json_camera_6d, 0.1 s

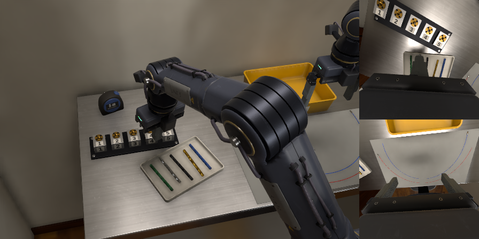R 371 -55 908, -3 68 73, 97 -15 18, 110. L -59 40 935, -14 59 79, 82 -38 43, 0. Camera 1661, 3 -68 -73
{"right": {"position": [0.371, -0.055, 0.908], "rotation": [-0.228, -0.714, 0.662, 0.973, -0.147, 0.176], "gripper": 0.110}, "left": {"position": [-0.059, 0.040, 0.935], "rotation": [-0.554, -0.710, 0.435, 0.821, -0.380, 0.426], "gripper": 0.000}}

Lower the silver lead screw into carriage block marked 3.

{"right": {"position": [0.371, -0.055, 0.907], "rotation": [-0.228, -0.715, 0.661, 0.973, -0.146, 0.177], "gripper": 0.110}, "left": {"position": [-0.057, 0.042, 0.935], "rotation": [-0.562, -0.666, 0.491, 0.822, -0.384, 0.420], "gripper": 0.034}}
